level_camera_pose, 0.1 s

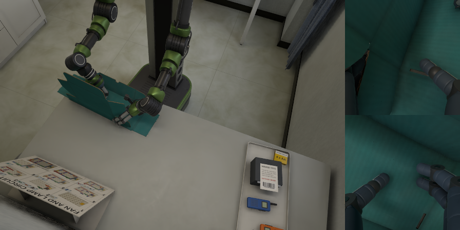R -352 1102 702, -4 94 -33, -100 -6 -5, 39, tips 0 -28 146, 12 28 147, -12 27 147. L -226 1088 592, -81 57 -15, 15 46 88, 50, tips 0 34 145, 12 -34 147, -12 -33 146. Base. Camera 1904, 4 87 49, 100 -4 0
R412775425496594467400494495039t500500500i500500500m500500500 L444772398419557485515546588050t500500500i500500500m500500500 B500500500

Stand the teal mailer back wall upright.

R412778426494595468400492495045t500494502m500501500 L443775398419557484516547587049i500503500m500501500
